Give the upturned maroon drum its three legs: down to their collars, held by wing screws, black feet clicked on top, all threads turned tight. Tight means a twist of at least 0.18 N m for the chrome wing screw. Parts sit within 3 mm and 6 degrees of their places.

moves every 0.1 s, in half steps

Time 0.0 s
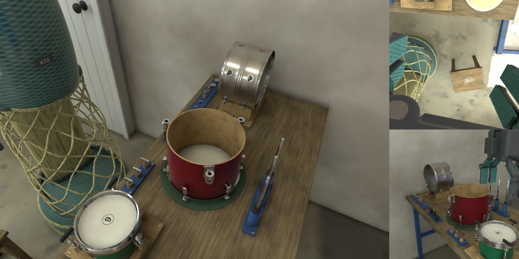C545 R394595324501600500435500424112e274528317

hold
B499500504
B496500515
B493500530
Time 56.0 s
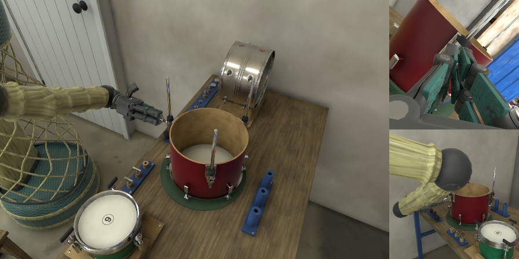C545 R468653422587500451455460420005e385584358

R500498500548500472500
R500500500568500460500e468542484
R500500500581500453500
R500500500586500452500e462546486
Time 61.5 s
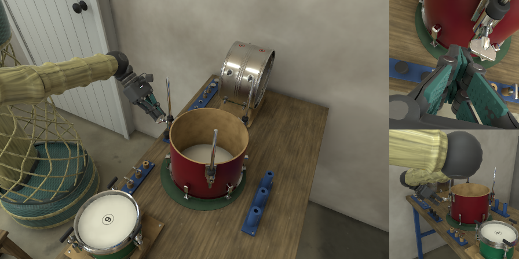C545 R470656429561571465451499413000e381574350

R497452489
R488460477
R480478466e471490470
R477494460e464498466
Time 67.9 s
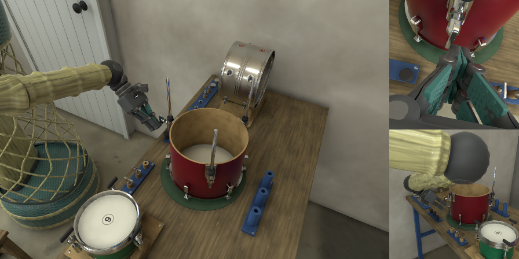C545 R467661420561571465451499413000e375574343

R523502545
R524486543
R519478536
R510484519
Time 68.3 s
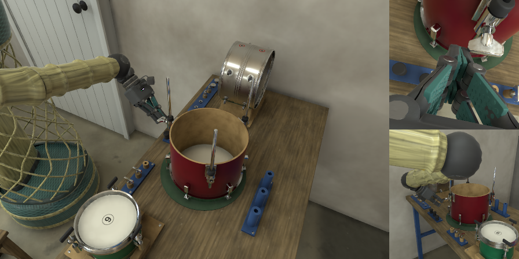C545 R471658428561571465451499413000e382574350

R500494509
R486498508497500498500e499508502
R477498512488496500520e503508506
R478496506464486503500e523496524
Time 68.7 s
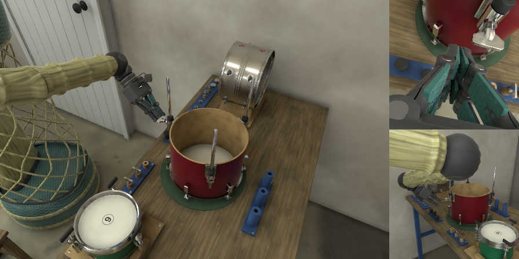C545 R468658430562568461453493412010e383575351

R483494497438476504500e541486541
R488492493421470506500e552478554
R491490491414468507520e553474557
R493488487413468509500e550472558
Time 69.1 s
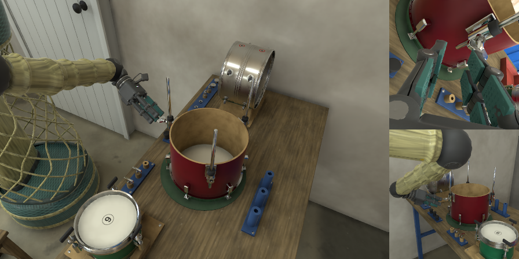C545 R465656428571542444474441423040e392571361

R494490485411468508500e549468559
R498488487412468506500e547466560
R500488488414470507500e544464561
R501490489425474507500e535466552
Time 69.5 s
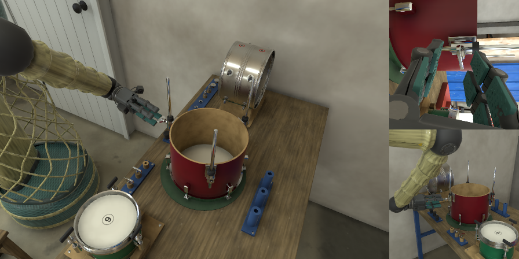C545 R465654425583509445491405471040e402563374

R500492491442480505500
R498496495469490503500
hold
R500500500500500500500
hold
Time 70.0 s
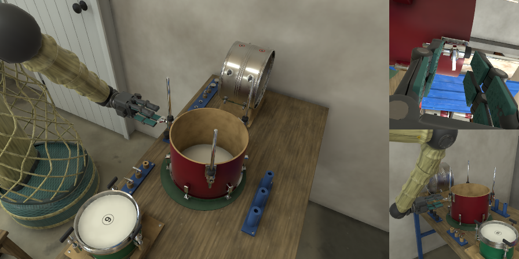C545 R465653425587500451494401490040e405559380

R500500500499500502490
R505500496485500510500
R511498492472502517484
R519496490470502517500
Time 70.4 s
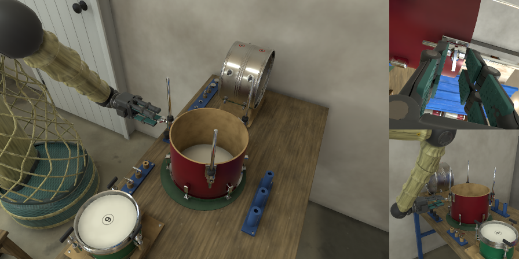C545 R466653424587500450500400501024e407557382

R523498488474502513476e508482514
R517500489486500508500
R508500493
hold
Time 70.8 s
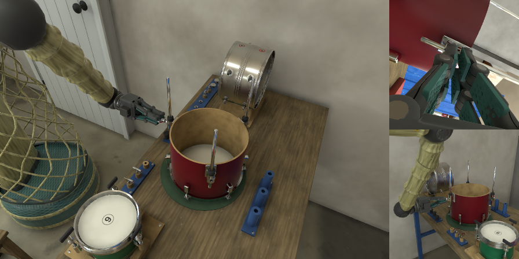C545 R469653422587500450507401513005e408554384

R506498497504500497500
R506498497521500487500
R506500497544500474500
R506500497565500461500e467546445
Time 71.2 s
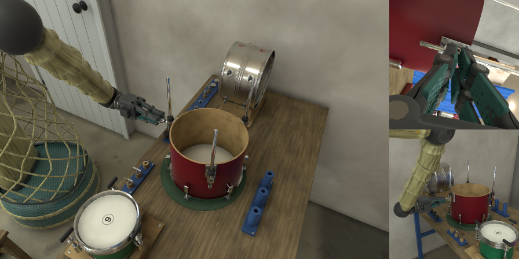C545 R469653422587500450498400497005e406557381

R506500497578502454500
R505500496585500451500
R506500497585500449500e457554446
R506500497585502449500
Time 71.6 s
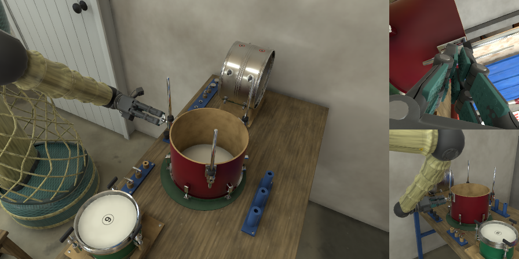C545 R469653422587500450466426442005e398569369

R506500497585500451500e455558457
R506500497585500451500
R506500497587500450500
R506500497587500450500
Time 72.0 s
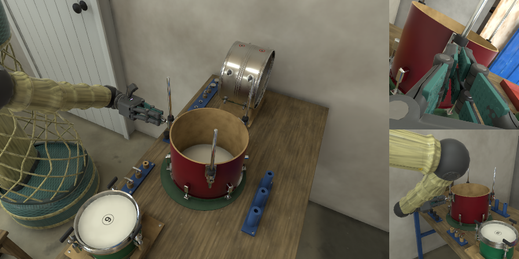C545 R469653422586500450450490414005e389580361

R506500497585500449500e459552475
R506500497585500451500
R506500497582500452500
R506500497574502457500e467544486
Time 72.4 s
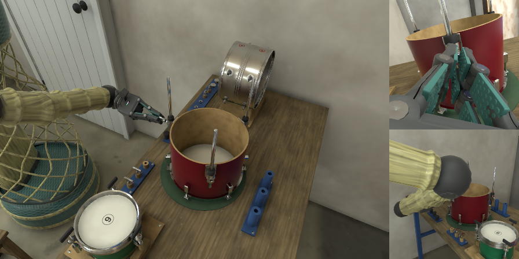C545 R469653422587500450459557429005e381590356

R506500497568502460500
R505500496563500462500
R505500496559500464500
R504500497553500470500
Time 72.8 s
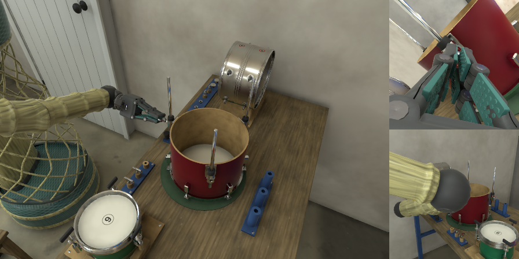C545 R469653422587499450480591463005e376597354

R504500497543500476500e480524496
R504500497527502485500
hold
hold
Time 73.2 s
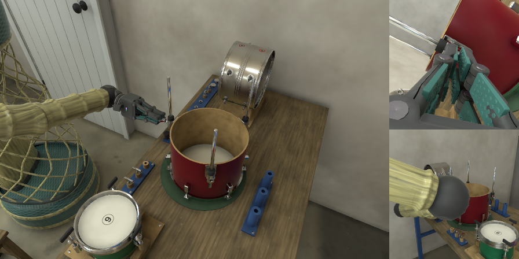C545 R470653422586500450489598482005e373600354

R504500497504500497520
R503500499
R500500500
R495500504
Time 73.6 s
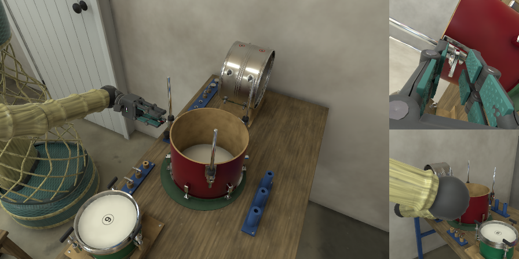C545 R470653421586500450490598483026e373600354

R485498510503500499500
R476498519506496501510
R470502534519484504500
R467506548532472509500
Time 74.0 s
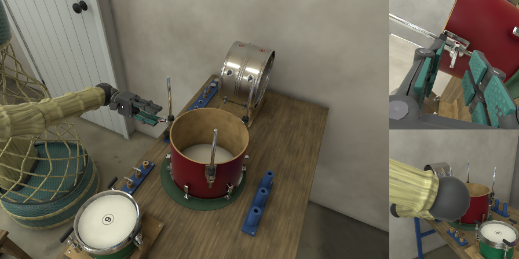C545 R465653426589504455490599489036e372600352

R466506557541460516500e458478452
R473502561549452523500
R488492559552452526500
R507480554550456530500
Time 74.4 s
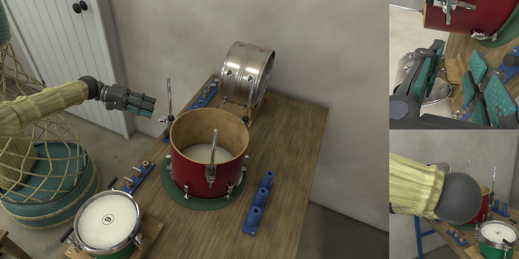C545 R460654438595528490474595517036e363593341

R528466545548462533500
R546454537544472536500
R563448526540482536500
R573446518533490535500e530434500
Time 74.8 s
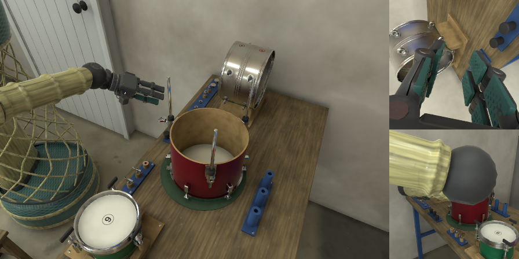C545 R469646446584549522446576537036e364578336

R580444508527498533500e538436510
R582446500522504531500
R582450493518508529500
R579456489515512531500
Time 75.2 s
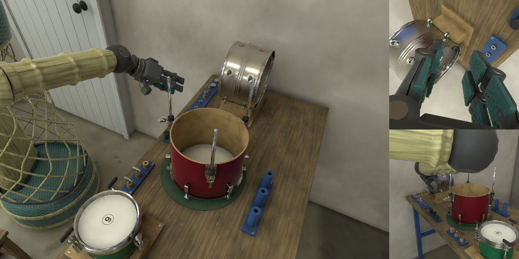C545 R487635446572563530432554550036e373565339

R579460485511516534500
R580462480508522534500e552448543
R576468474505528537500e554462551
R573478467501534544500e563466565
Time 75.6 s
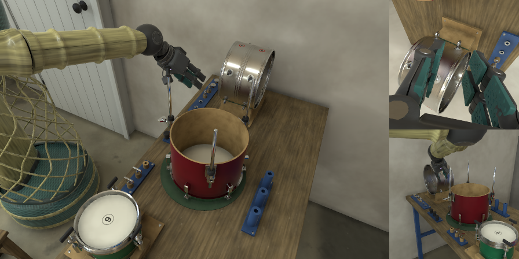C545 R504627442558578525430531564036e385553349

R564490463496542548500
R549502461492550551500
R527520460489556553500
R508536461487562552500
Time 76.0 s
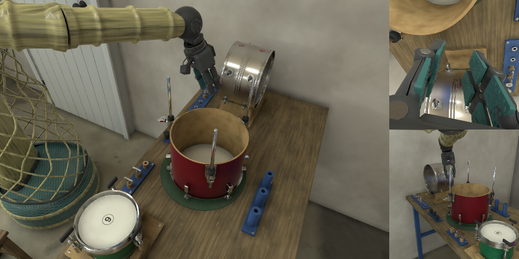C545 R515627433530595506449510586036e399548367

R496546466493568546500
R490544474498570536500
R489534483503556524500
R496516491505536512500
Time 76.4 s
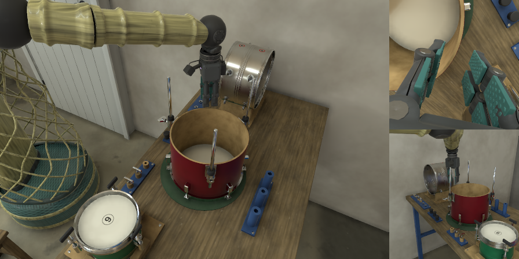C545 R514636427502600498492502600036e406551380

R499506497503518504500
hold
hold
R500500500500500500500
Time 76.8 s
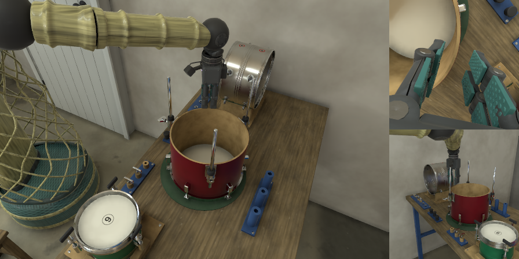C545 R514636427500600499500501600036e407552381

R500502500500500500497
R497510501500500500497
R497520501500500500497
R499536502
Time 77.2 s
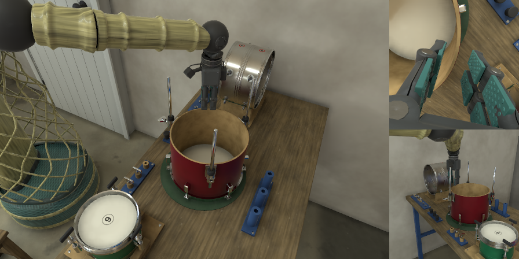C545 R514639427500600499500501600033e407554381

R499548502500500500497
R499552502
R499546502500500500470
R499530502
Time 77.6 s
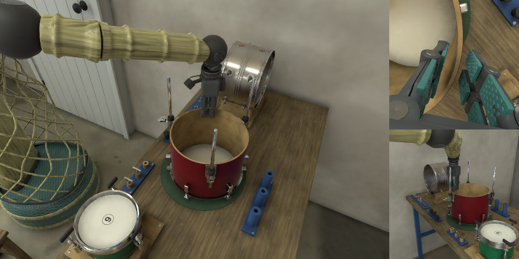C545 R514649427499600500501500600018e407559383

R497514501
R499508502
R497508501500498500500
R495508502500494500500
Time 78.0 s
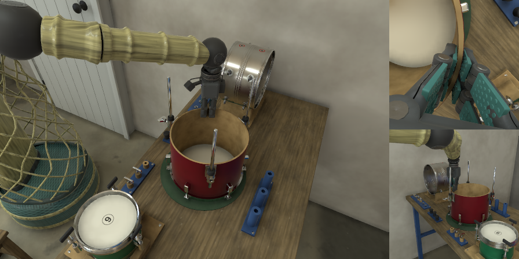C545 R514650427500600500501500600006e407560384

R490506501498490499500
R479504500496480500500e490502481
R471502498494470499500
R463500493493460501500
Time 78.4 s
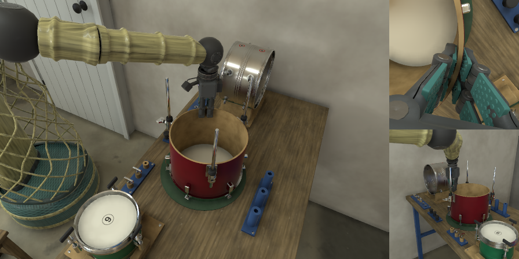C545 R511651427501600497493503600007e406559380

R457496490492454502500
R455496486491450500500
R455494482491448500500
R455492477490448497500
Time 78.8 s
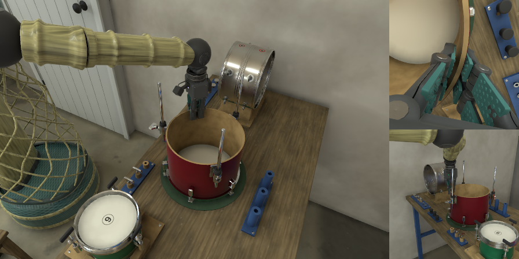C545 R502651425502600498465503593010e401557371

R456492476489446499500
R457490474492444498500
R462490474492446498500
R465490472493450496500
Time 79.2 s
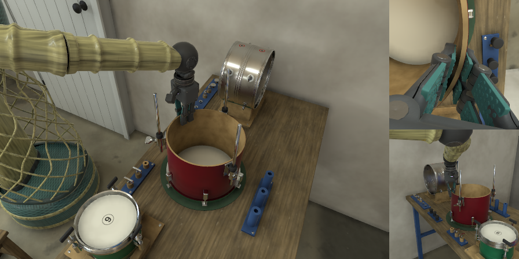C545 R493651419502600498436503577009e395555361

R467490468494446494500
R469490465492444493500
R470490463494446494500e467492461
R475488463494450494500e465494460
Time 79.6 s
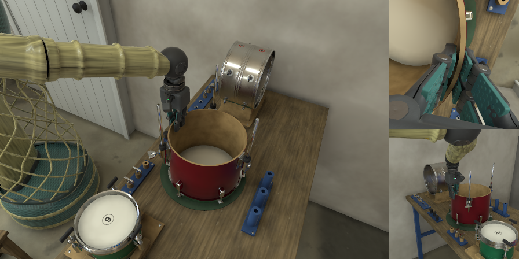C545 R487651412503600499414504551008e388554353

R479490459494450494500
R482488458498450495500
R487488454497450494500
R489488457498448492500
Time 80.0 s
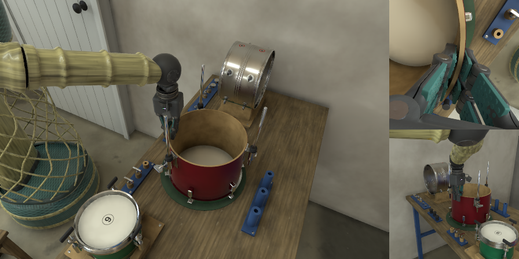C545 R483651402503600499402503521008e382553346

R493488459499448493500
R496488459498446492500
R501488457499448493500
R504488459500446491500
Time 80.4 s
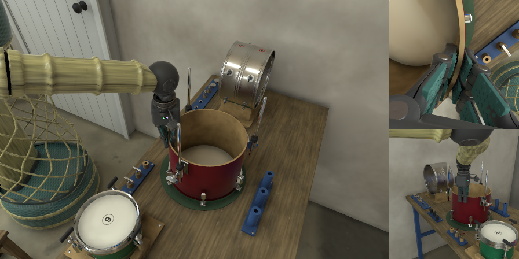C545 R482650392503600501401503490008e378553342

R507492458500444491500
R512490458499448493500
R513490459500448491500
R519492462501448489500
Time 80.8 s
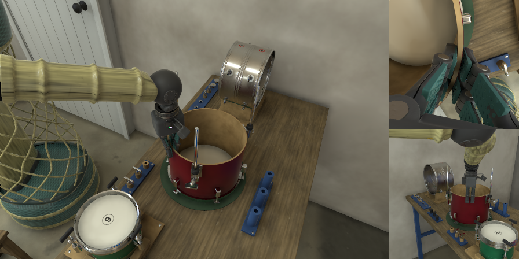C545 R484650382503600502410504457007e376553341

R519494465502452492500
R518496471502458492500
R514494478502464492500
R509496484502472492500
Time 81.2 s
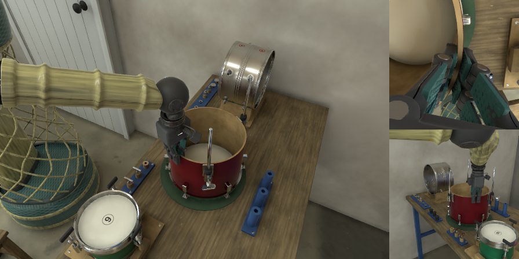C545 R489650377502600504426504433008e378554342

R502496485501486494500
R500494491
R500494496504494493500
hold
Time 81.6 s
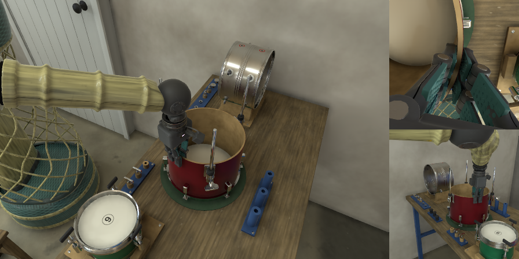C545 R489650375502600503430503429007e378554343

R501494498
R501494498504500493525
hold
R501492498
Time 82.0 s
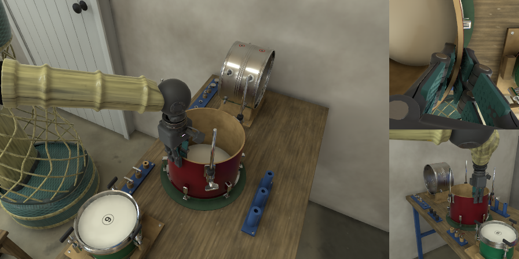C545 R489650374503600503430504428019e378554342

R497496501
R499494502
R499480502
R498466503
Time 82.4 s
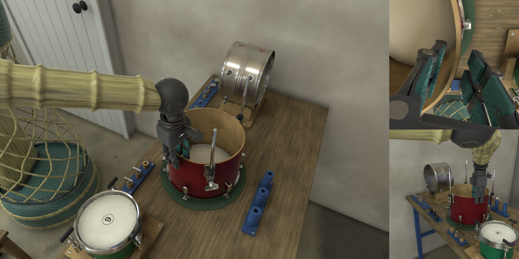C545 R489648374504600504430506428032e376553341

R488454505
R472450505502498501496
R446456507501496503500
R421474511499494502500
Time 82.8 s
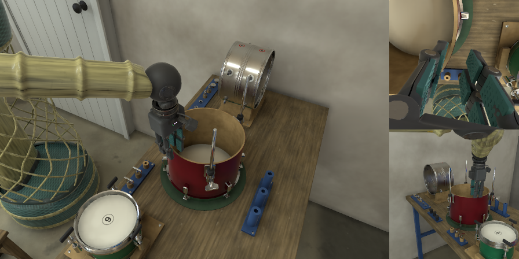C545 R483638375504600505432506427028e371548336

R410504518499492502500
R409538527498490503500
R425570536498488503500e475522484
R439590539498484503500e490534494
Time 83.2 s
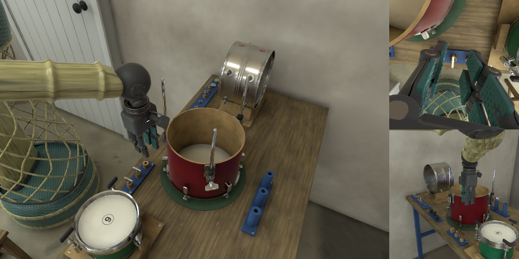C545 R465645380503600503437504422028e361549329

R446596539496480503500
R452586537496478503500
R461560529496478503500
R471536518498484503500
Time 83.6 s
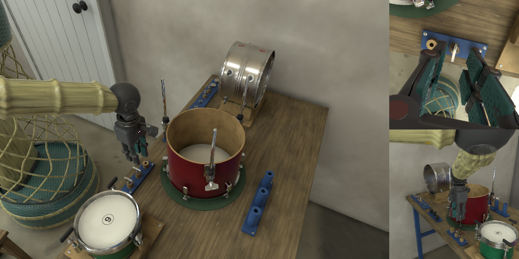C545 R454664387501600500450501413028e362555330

R485514510499492502500
hold
R500500500
hold
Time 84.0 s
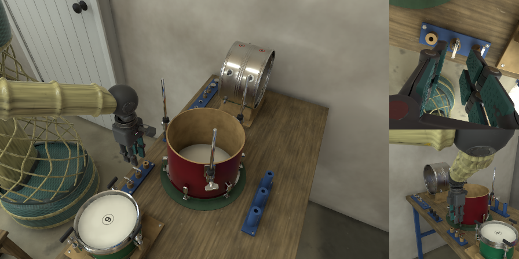C545 R453666388500600500453500412028e362555330

R499500502500500500496e504494505
R500508500
R500518500
R497536501
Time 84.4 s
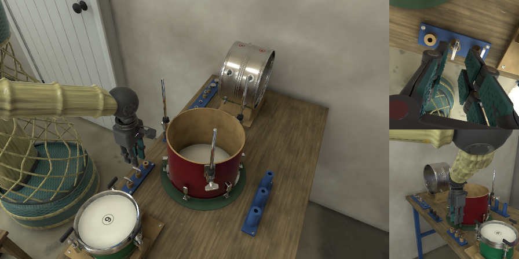C545 R453668388500600500453500412024e363555331

R498544499500502500494
R499550497
R500546500
R499536502
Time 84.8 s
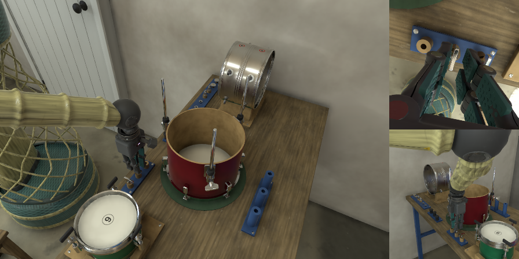C545 R452678388500600500452500412018e366559333

R499522502
R500510500
R500502500500500500497
hold
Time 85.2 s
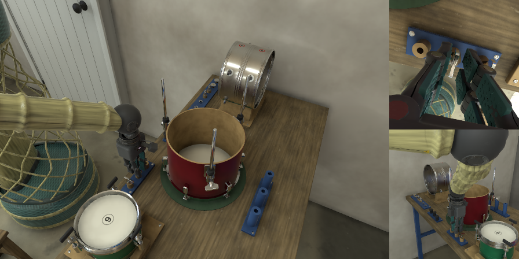C545 R453682388500600500452500412018e366561334

R499498502
R499500502500500500485
hold
hold
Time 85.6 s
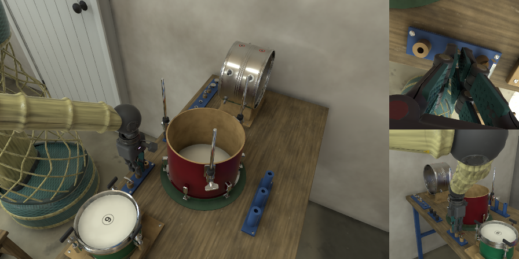C545 R453682388500600500452500412005e366561334

hold
hold
R500490500
R499480502498500499500
R501464503495498497500
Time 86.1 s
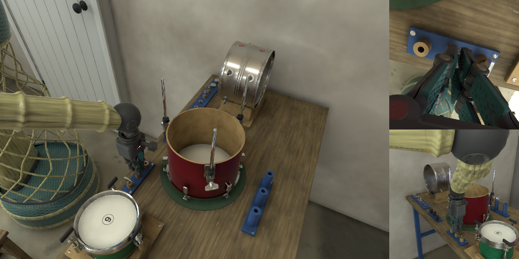C545 R453680388500600500452500412005e366560333

R501452507489498496500e495480493
R504448518475494491500e508476502
R505452532461490483500e527476517
R506456547453488474500
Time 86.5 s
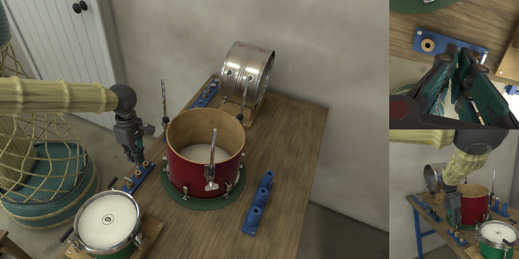C545 R453669391509598483456488411005e368555334

R503464557448488466500
R504464562448486457500
R503464564450484454500e561504555
R505464565453482449500e561516559
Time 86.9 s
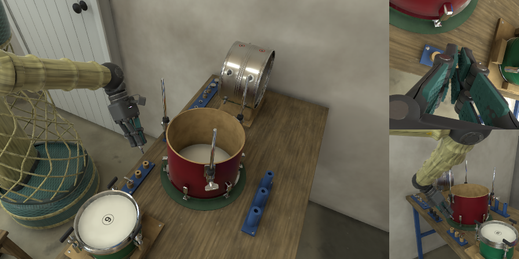C545 R454661404539579452458468415005e380553344

R508464564457478446500e561518564
R512464564460472444500e556520563
R517462560461470442500e551522560
R521464553463470443500
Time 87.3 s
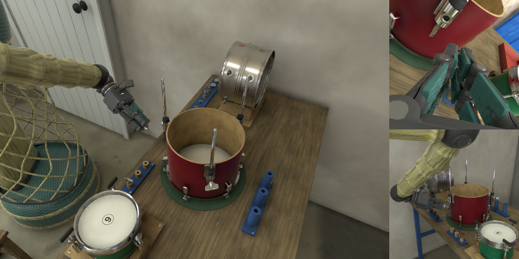C545 R457653417574539445459461418005e391557357

R522468547466470447500
R516476537473478458500
R509486525483486470500
R504494514491494483500
